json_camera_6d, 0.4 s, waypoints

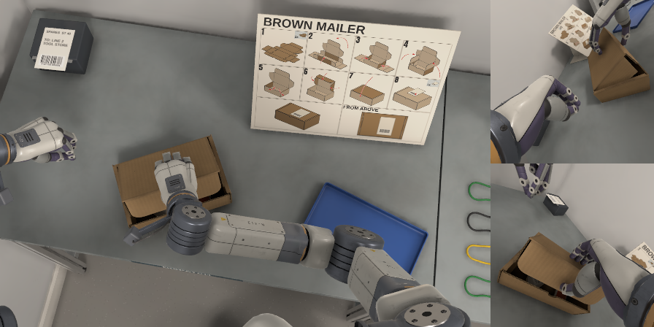R -157 46 1167, -6 13 99, -31 -95 11, 59, tips 15 9 124, 21 83 125, 4 83 125, -13 83 121, -27 85 109. L -376 -20 1163, 19 22 96, -81 58 3, 0, tips 15 -43 124, 24 -50 126, 6 -51 125, -10 -41 60, -21 -40 55. Camera 1245, -1 -33 -94
{"right": {"position": [-0.157, 0.046, 1.167], "rotation": [-0.949, 0.299, -0.097, -0.309, -0.945, 0.107], "gripper": 0.059, "thumb": [0.015, 0.009, 0.124], "index": [0.021, 0.083, 0.125], "middle": [0.004, 0.083, 0.125], "ring": [-0.013, 0.083, 0.121], "little": [-0.027, 0.085, 0.109]}, "left": {"position": [-0.376, -0.020, 1.163], "rotation": [0.548, 0.785, -0.290, -0.814, 0.580, 0.030], "gripper": 0.000, "thumb": [0.015, -0.043, 0.124], "index": [0.024, -0.050, 0.126], "middle": [0.006, -0.051, 0.125], "ring": [-0.010, -0.041, 0.060], "little": [-0.021, -0.040, 0.055]}}

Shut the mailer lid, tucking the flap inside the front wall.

{"right": {"position": [-0.157, 0.049, 1.172], "rotation": [-0.949, 0.297, -0.104, -0.306, -0.948, 0.085], "gripper": 0.044, "thumb": [0.015, 0.015, 0.125], "index": [0.021, 0.082, 0.126], "middle": [0.005, 0.082, 0.125], "ring": [-0.013, 0.083, 0.121], "little": [-0.027, 0.085, 0.109]}, "left": {"position": [-0.377, -0.020, 1.164], "rotation": [0.548, 0.784, -0.291, -0.814, 0.580, 0.030], "gripper": 0.000, "thumb": [0.015, -0.046, 0.123], "index": [0.023, -0.048, 0.125], "middle": [0.007, -0.049, 0.125], "ring": [-0.010, -0.041, 0.060], "little": [-0.022, -0.040, 0.055]}}
